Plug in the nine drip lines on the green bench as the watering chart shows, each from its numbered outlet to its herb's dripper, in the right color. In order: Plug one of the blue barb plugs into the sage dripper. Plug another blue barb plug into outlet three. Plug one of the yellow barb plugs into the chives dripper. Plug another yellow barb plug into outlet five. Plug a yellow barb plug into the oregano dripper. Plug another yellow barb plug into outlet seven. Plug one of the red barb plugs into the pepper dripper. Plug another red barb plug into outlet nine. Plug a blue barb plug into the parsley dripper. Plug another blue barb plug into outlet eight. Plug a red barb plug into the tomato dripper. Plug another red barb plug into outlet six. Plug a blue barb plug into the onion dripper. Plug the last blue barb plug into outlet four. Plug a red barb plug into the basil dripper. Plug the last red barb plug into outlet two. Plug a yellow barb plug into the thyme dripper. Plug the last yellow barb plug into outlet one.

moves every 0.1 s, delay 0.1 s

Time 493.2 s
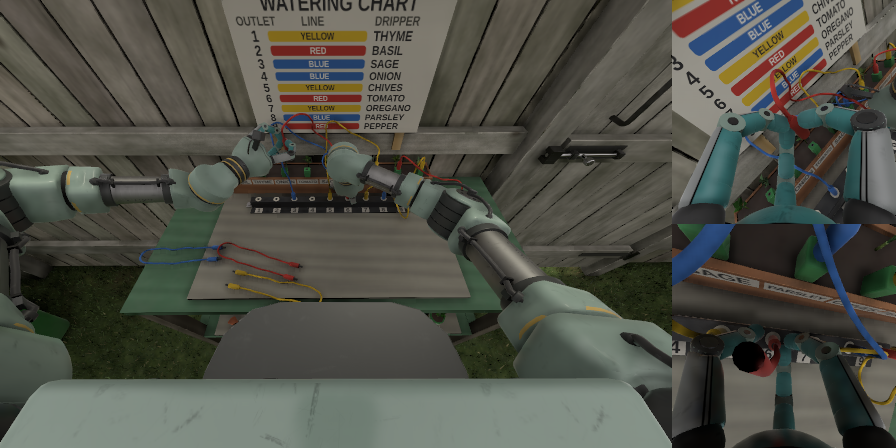C553 R519639392515590542594500467017t500466647i507504647m493504646e565586323 L471584389553506585585504447007t500525631i505501632m495501632e385554303 E500553

hold
hold
R500499499t500504500i496498499m502499501
Rt500505500m503498501
Rt500505500
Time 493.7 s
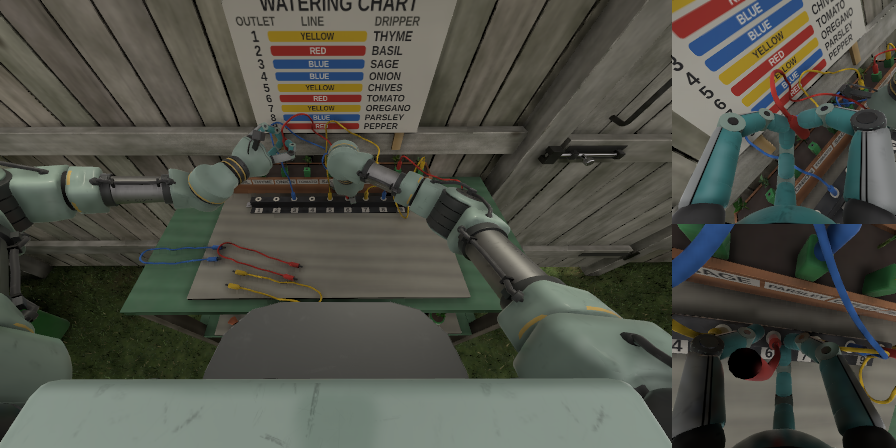C553 R518639392514590541594500467017t500467647i507504647m493504646e565586323 L471584389553506585585504447007t500525631i505501632m495501632e384554304 E500553

Rt500505500
Rt500505500m502500499
Rt500505500
Rt500505500
Rt500505500
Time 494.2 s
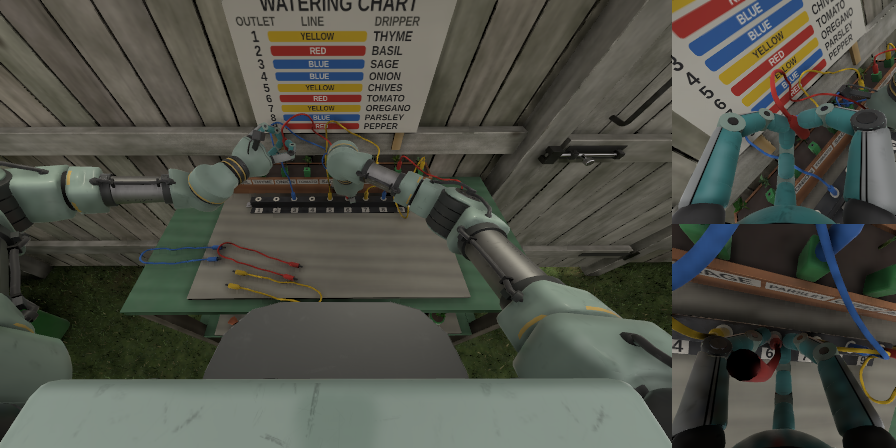C553 R518639392514590541594500467010t500475647i507503648m493503648e565586323 L471584389553506585585504447007t500525631i505501632m495501632e384554304 E500553

Rt500507497i489494493m511494493
Rt500520490i473485478m528484478
Rt500531480i462479460m539477459
Rt500531480i462479458m539478457
Rt500525485i467483468m534481467
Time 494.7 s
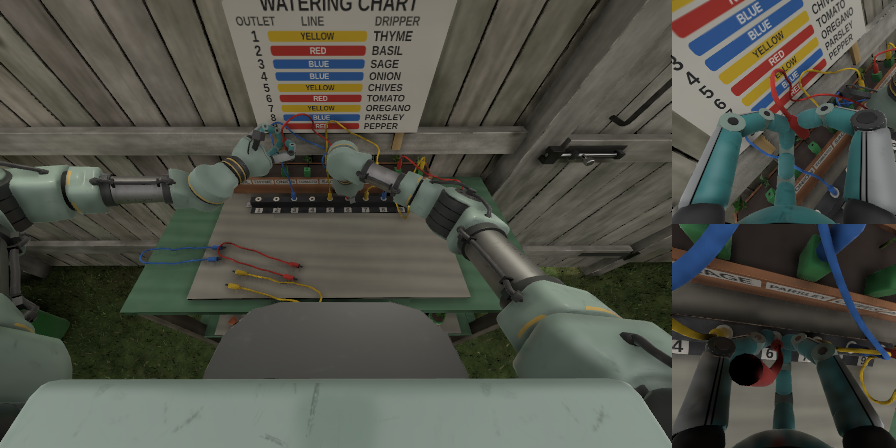C553 R518639392514590541594500467005t500479646i505501646m495503647e565586323 L471584389553506585585504447007t500525631i505501632m495501632e384554303 E500553

Rt500523488i469484472m532482471
hold
hold
Rm532481470
hold
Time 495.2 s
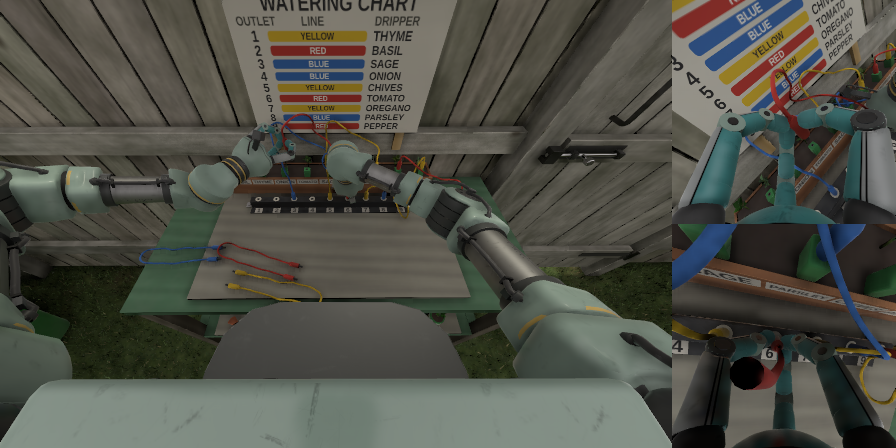C553 R518639392514590541594500467005t500480645i505501646m495503647e565586323 L471584389553506585585504447007t500525631i505501632m495501632e384554303 E500553

R501497498
Rt500523487
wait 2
R501498498
R501499498
R501502498
R501506498
R501509498
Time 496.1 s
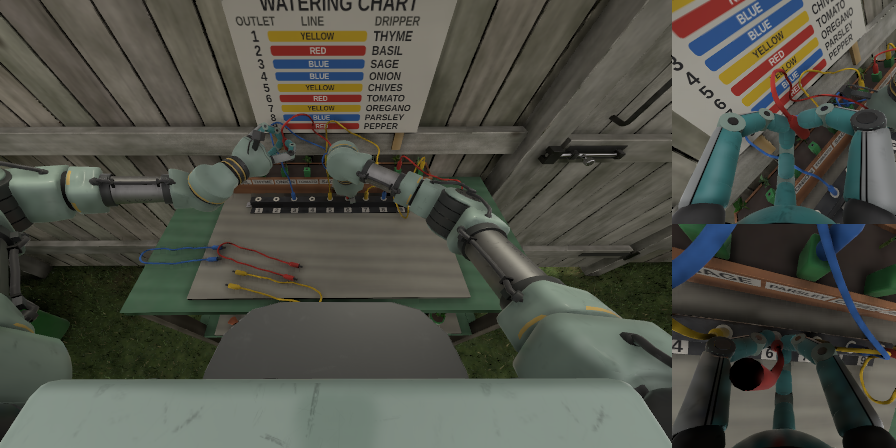C553 R518639392514590541594500467005t500480645i505501646m495503647e565586323 L471584389553506585585504447007t500525631i505501632m495501632e384554303 E500553

R501512497t500524486i467483469m534481468
R501513497t500527483i464481463m536479462
R501514497t500530481i462480458m539477457
Rt500531480i461479455m539477454
R501513498
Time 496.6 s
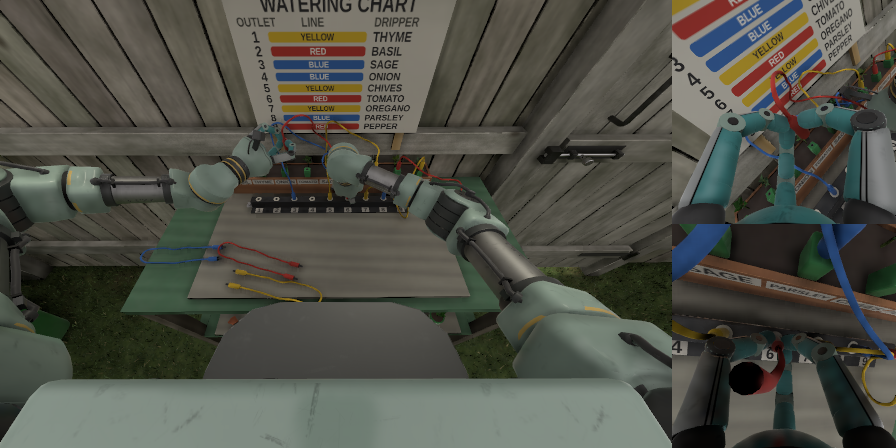C553 R518640393514589543594501467004t500480644i505501646m496503646e565587324 L471584389553505585585504447007t500525631i505501632m495501632e385554305 E500553

hold
R502512499
R503511498
R503511497
R502508496
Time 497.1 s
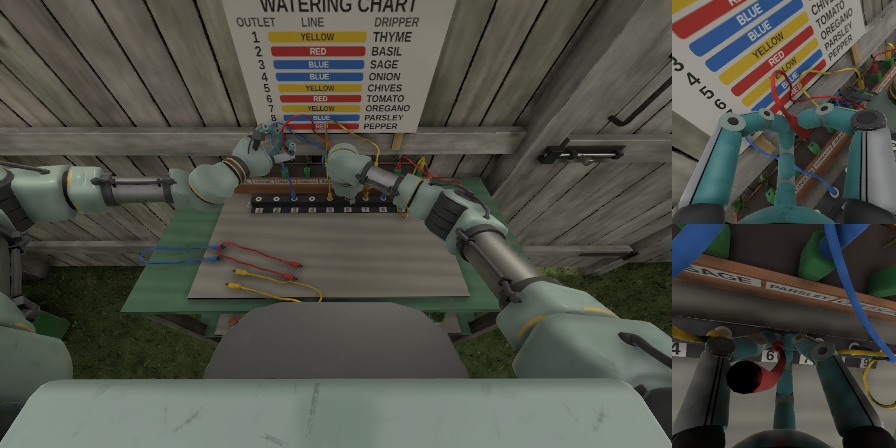C553 R518641393514590542594501467004t500481644i505501646m496503646e564587324 L471584389553505585585504447007t500525631i505501632m495501632e385554305 E500553

R501505496
R501501496
R501498496
hold
R501498496t500531480
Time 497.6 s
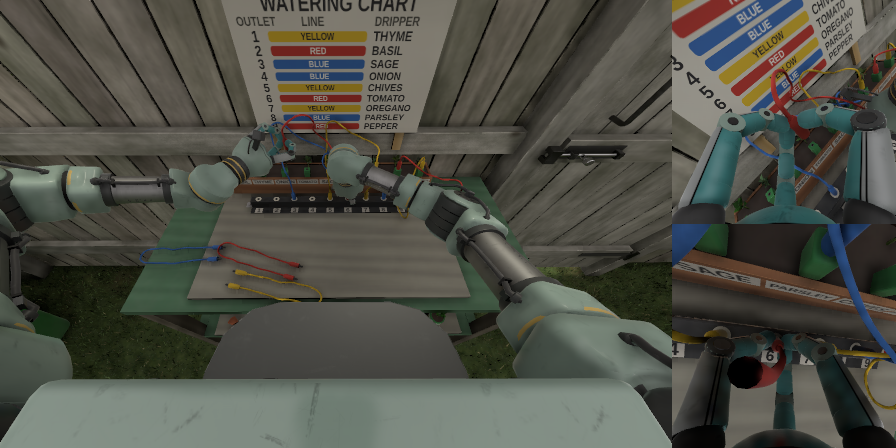C553 R518641393514590542594501467004t500480644i505501646m496503646e565587323 L471584389553506585585504447007t500525631i505501632m495501632e385554304 E500553

hold
hold
hold
R501496497
R501494497
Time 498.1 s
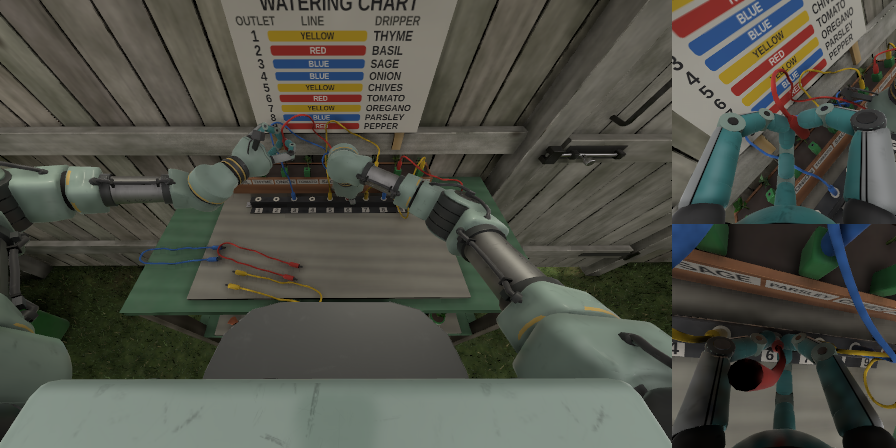C553 R518641392514590541594500467004t500480644i505501646m496503646e565587323 L471584389553506585585504447007t500525631i505501632m495501632e384554303 E500553

R501493497
Rm539477455
hold
hold
Rt500497498i490496493m511493492
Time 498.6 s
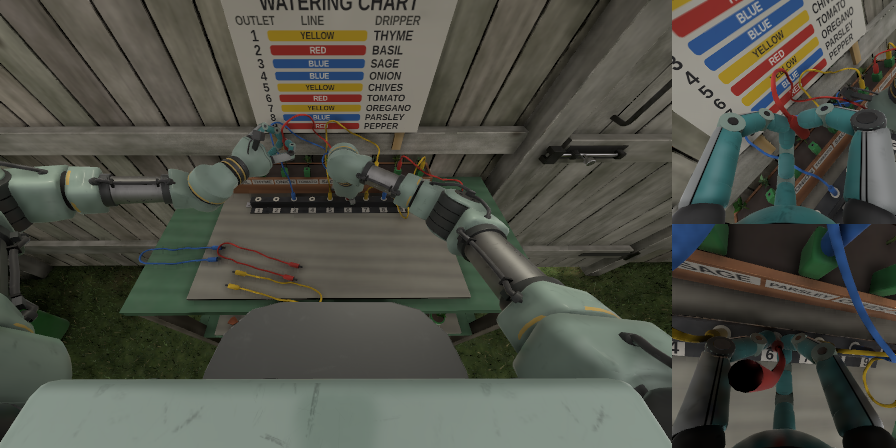C553 R518641391514590541594500467004t500480644i505501646m496503646e565586322 L471584388553506585585504447007t500525631i505501632m495501632e384554303 E500553

Rt500482499i502503501m499500499
Rt500483497
Rt500482497
Rt500495501
Rt500503504
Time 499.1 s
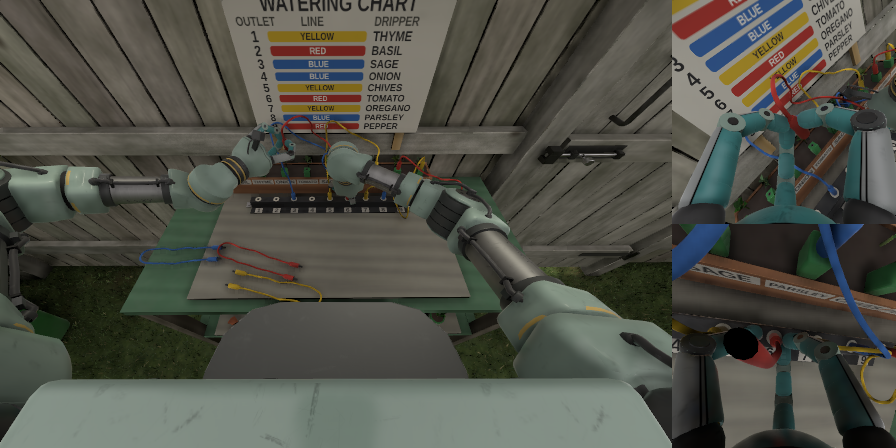C553 R518640392514590541594500467019t500462642i508503647m493503646e565586323 L470584389553505585585504447007t500525631i505501632m495501632e384554304 E500553

hold
Rt500505502
Rt500502501
hold
hold
